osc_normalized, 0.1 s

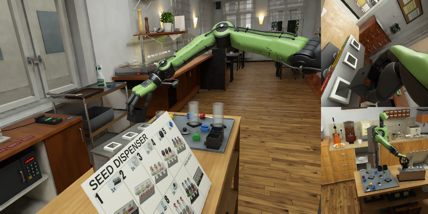R 562 -591 214, 32 -24 -91, 92 29 25, 51, tips 15 12 124, 24 78 125, 6 78 125, -10 42 56. Base. Camera 903 281 519, -44 -84 -30, -87 48 -8

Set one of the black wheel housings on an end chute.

[0.020, 0.066, -0.002, 0.025, 0.106, 0.042, 0.24, 0.000, 0.000, 0.000, 0.000, 0.000, 0.000, 0.000, 0.000, 0.000, 0.000, 0.000, 0.000, 0.000, 0.000, 0.000]
